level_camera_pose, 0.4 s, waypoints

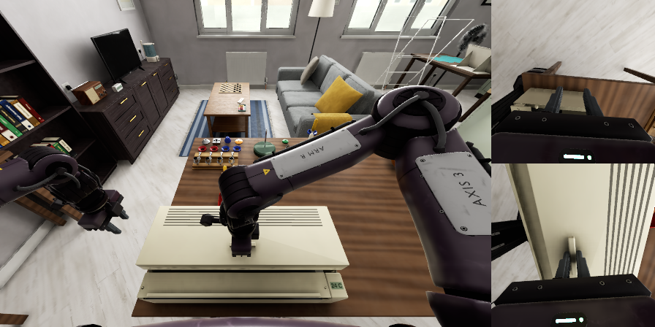R -9 531 179, 1 100 -1, 0 1 100, 12. L -421 539 248, 0 100 0, -1 0 100, 40. Base. Head 0 45. Camera 752, 0 71 70, 100 0 0
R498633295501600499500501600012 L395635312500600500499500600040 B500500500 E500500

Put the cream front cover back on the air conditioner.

R498639295501600500500500600000
